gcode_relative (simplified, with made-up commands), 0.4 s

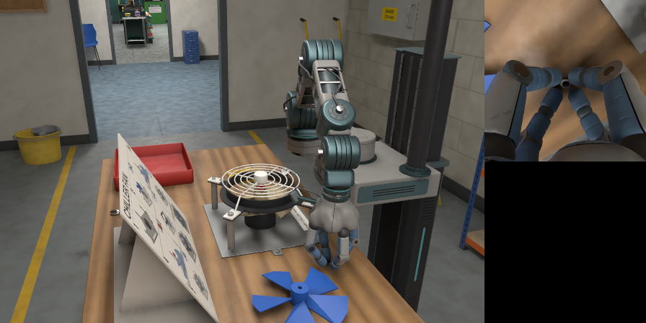R 327 417 18, 0 -1 -100, -100 1 0, 19, tips 0 -19 157, 19 0 157, 0 19 157, -18 0 157. Base. Camera 723 1159 597, -23 -90 -38, -97 25 -1

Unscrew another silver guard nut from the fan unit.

G91 G1 X0.8 Y0.6 Z17.1 A0.0 B0.0 C0.0 S19.9
